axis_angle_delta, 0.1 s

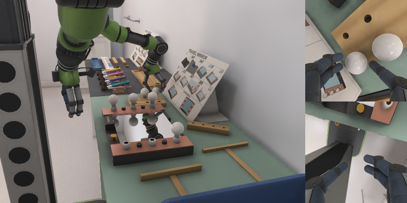R 55 -122 173, 0 0 -100, 34 -94 0, 31, tips 0 -24 145, 12 23 146, -12 23 146. L 469 311 64, 20 -17 -97, -73 64 -26, 51, tips 0 35 146, 12 -34 147, -12 -34 146. Base. Camera 90 -908 505, 27 89 -37, 96 -28 3

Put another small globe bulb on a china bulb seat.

right position: 0.0 0.0 0.0; rotation: -0.55 -0.82 -0.12 0.1; gripper: 3.0; thumb: 0.0 0.0 0.0; index: 0.0 0.1 0.0; middle: 0.0 0.0 0.0
left position: -0.1 0.0 -0.3; rotation: 0.87 -0.24 0.43 0.1; gripper: 5.2; thumb: 0.0 0.0 0.0; index: 0.0 -0.1 0.0; middle: 0.0 0.0 0.0
base: 0.0 0.0 0.0
